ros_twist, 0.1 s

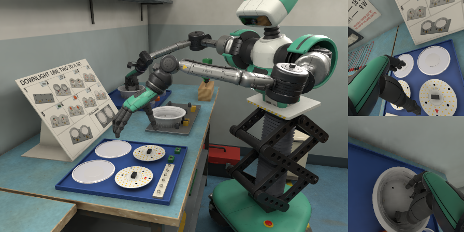R 565 -545 820, 1 -1 -100, 47 -88 1, 41, tips 15 8 125, 15 85 125, 6 44 74, -10 40 66, -21 39 59. L 727 173 900, -1 0 -100, -99 13 1, 96, tips 15 12 123, 21 -106 124, 4 -106 125, -13 -107 122, -28 -104 102. Base. Camera 906 897 1229, -36 -86 -36, -92 38 0

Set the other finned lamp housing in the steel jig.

right_twist: {linear: {x: 0.000, y: 0.000, z: -0.005}, angular: {x: 0.00, y: 0.00, z: 0.00}}
right_gripper: {position: 0.041}
right_thumb: {thumb_x: 0.000, thumb_y: 0.000, thumb_z: 0.000}
right_index: {index_x: 0.000, index_y: 0.000, index_z: 0.000}
right_middle: {middle_x: 0.000, middle_y: 0.000, middle_z: 0.000}
right_ring: {ring_x: 0.000, ring_y: 0.000, ring_z: 0.000}
right_little: {little_x: 0.000, little_y: 0.000, little_z: 0.000}
left_twist: {linear: {x: 0.000, y: 0.000, z: 0.000}, angular: {x: 0.00, y: 0.00, z: 0.00}}
left_gripper: {position: 0.096}
left_thumb: {thumb_x: 0.000, thumb_y: 0.000, thumb_z: 0.000}
left_index: {index_x: 0.000, index_y: 0.000, index_z: 0.000}
left_middle: {middle_x: 0.000, middle_y: 0.000, middle_z: 0.000}
left_ring: {ring_x: 0.000, ring_y: 0.000, ring_z: 0.000}
left_little: {little_x: 0.000, little_y: 0.000, little_z: 0.000}
cmd_vel: {linear: {x: 0.000, y: 0.000}, angular: {z: 0.00}}
